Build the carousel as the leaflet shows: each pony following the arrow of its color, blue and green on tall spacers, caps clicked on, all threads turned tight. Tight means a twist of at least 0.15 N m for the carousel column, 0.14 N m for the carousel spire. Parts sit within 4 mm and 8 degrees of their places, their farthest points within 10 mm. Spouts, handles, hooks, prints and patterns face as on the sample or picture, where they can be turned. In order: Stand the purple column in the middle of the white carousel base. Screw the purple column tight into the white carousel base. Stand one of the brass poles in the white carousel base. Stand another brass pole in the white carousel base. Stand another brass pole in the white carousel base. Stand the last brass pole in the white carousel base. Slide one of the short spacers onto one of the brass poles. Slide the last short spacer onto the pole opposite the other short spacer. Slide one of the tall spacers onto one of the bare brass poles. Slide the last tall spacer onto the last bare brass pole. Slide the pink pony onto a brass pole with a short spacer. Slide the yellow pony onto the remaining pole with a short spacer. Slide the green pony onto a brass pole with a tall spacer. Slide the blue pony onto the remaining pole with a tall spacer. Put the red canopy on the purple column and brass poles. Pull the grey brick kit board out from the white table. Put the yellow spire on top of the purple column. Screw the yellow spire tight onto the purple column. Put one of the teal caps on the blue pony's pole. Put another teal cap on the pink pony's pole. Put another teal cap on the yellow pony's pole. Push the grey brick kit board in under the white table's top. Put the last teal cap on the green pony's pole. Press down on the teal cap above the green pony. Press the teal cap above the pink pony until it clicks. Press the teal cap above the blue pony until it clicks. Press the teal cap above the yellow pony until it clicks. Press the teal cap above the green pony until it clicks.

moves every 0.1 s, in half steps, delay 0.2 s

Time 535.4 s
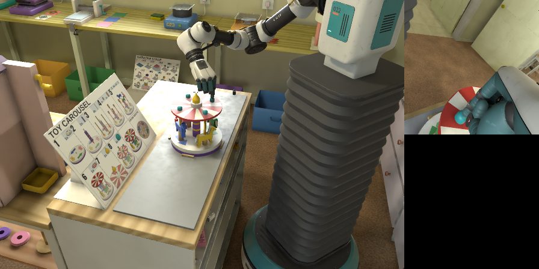C536 R507670542516598486539480410000t521544580i518547624m506543574r490540567l478538560e552642611

R499540503
R501542504
R496500498500500500500i499504501
hold
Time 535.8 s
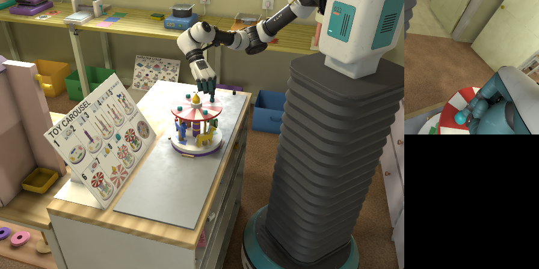C536 R507670541516598485539480410000t521544580i517546624m506543574r490540567l478538560e552642610

R497502492i499503501
hold
hold
hold
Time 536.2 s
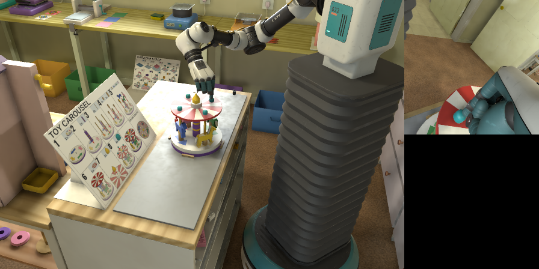C536 R506670541516597485539479410000t521544580i517548625m506543574r490540567l478538560e551642610

hold
R502488499502500499500
R504476502
R506468501503500501500
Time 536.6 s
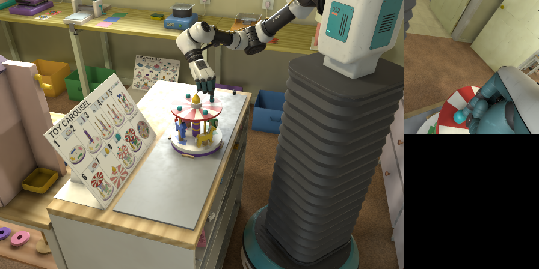C536 R506669541516598485539480410000t521544580i517548625m506543574r490540567l478538560e551642610

R506470501503500501500i500499500
R504480499i500498499
hold
R502496499i500499500
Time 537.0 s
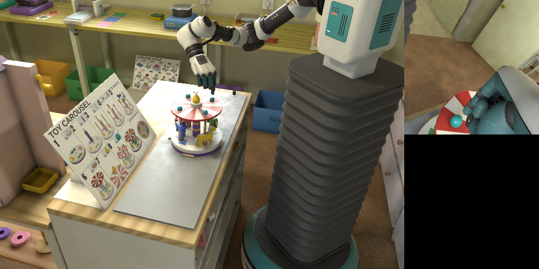C536 R507664542516598487539481410000t521544580i517549625m506543574r490540567l478538560e550639613

hold
R502500499
R500512500
R500522500
R500522500
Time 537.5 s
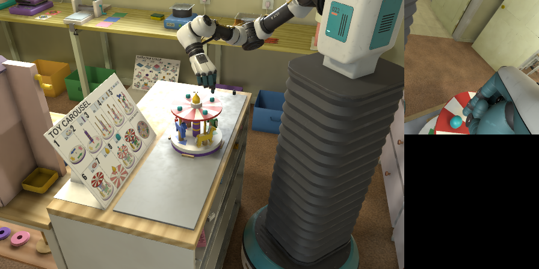C536 R507665542516598487539481410000t521544580i517548625m506543574r490540567l478538560e550639613

R501514497
R501508497
R502508499
R502508499
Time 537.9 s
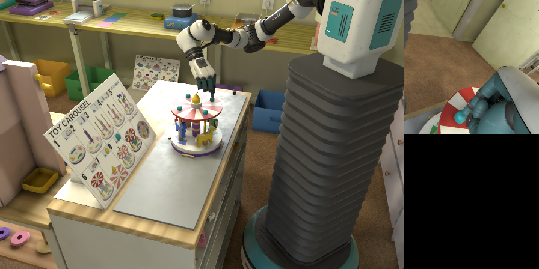C536 R507669542516598486539481410000t521544580i517548625m506543574r490540567l478538560e551641611

R503512501
R500514500
R501518502
R501522502
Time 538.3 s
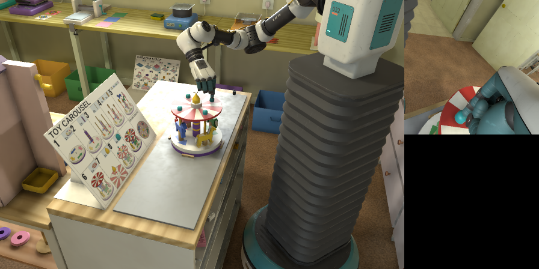C536 R507670542516598486539481410000t521544580i517547624m506543574r490540567l478538560e552642611

R501526502i500502501
R499530503
R499534503
R499538503i499503501
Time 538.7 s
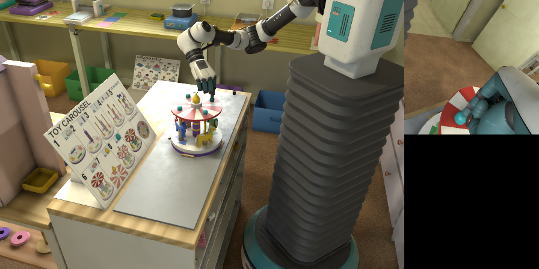C536 R507670542516598485539480410000t521544580i517547624m506543574r490540567l478538560e552642610

R499542503
R501546504
R496500498500500500500
hold
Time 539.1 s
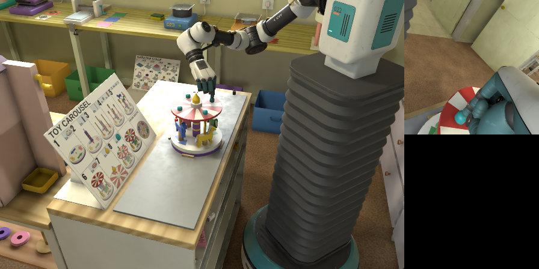C536 R507670541516598485539480410000t521544580i517546624m506543574r490540567l478538560e552642610

Ri499503501
hold
hold
R505498497i500502500
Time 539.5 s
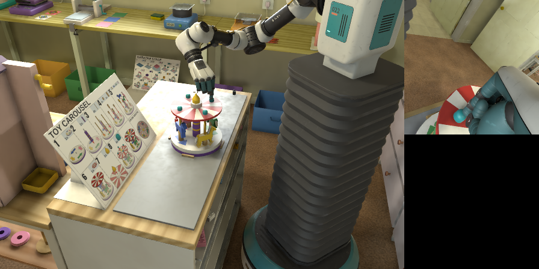C536 R506670541516597484539479410000t521544580i517549625m506543574r490540567l478538560e551642611

hold
Ri500501500
Ri499506502
R502492499502500499500i499500501
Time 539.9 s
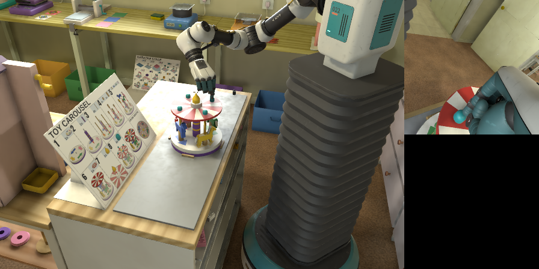C536 R506670541516598485539480410000t521544580i517549624m506543574r490540567l478538560e552642611

R503480501
R503472501502500499500
R504470502503502501500i500498499
R506476501
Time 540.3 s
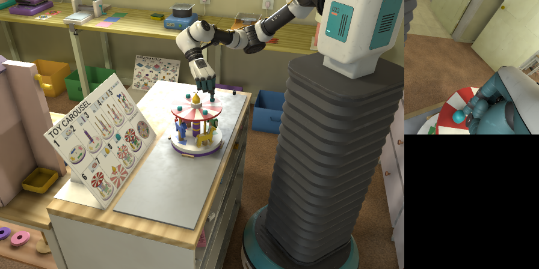C536 R506668542516598485539480410000t521544580i517549625m506543574r490540567l478538560e551640612

hold
hold
Ri500502501
hold
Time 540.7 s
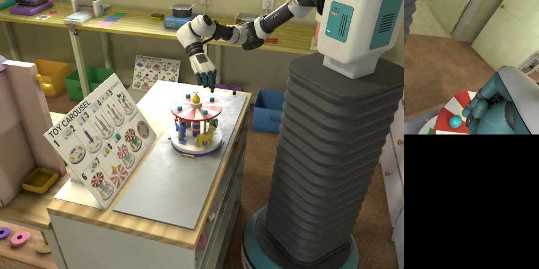C536 R507664542516598486538481410000t521544580i518546624m506543574r490540567l478538560e550638613

R497496499500504500500
R491496501500510500500
R484496506500518500500
R478496507500526500500
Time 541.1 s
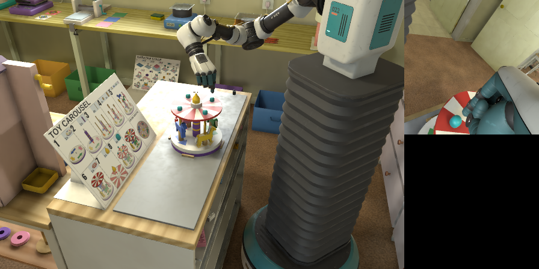C536 R506664542516598486536481409000t521544580i518548625m506543574r490540567l478538560e550638614

R472496509500532500500
R471496510500536500500
R471496510500536500500
R470496508500536500500
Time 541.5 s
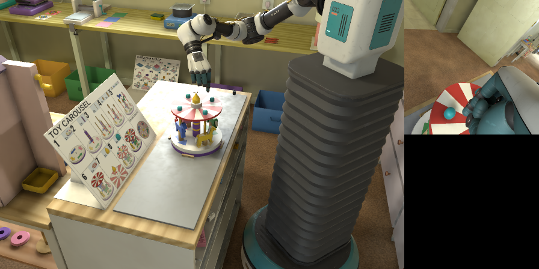C536 R501664544513598483518481403000t521544580i518548625m506543574r490540567l478538560e551632621

R471496507500536500500
R471496507500536500500
R471494510501536502500
R470494508501536502500
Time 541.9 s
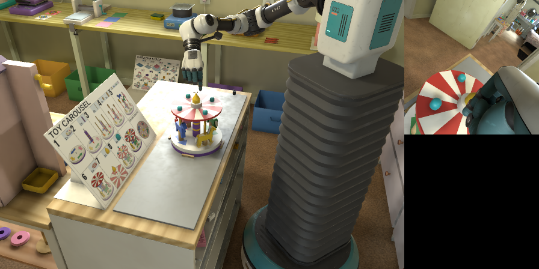C536 R494663546509598480492481402000t521544580i518548625m506543574r490540567l478538560e553626628

R471496507500536500500
R473496506498534501500
R477498506498528501500
R483504504500520500500
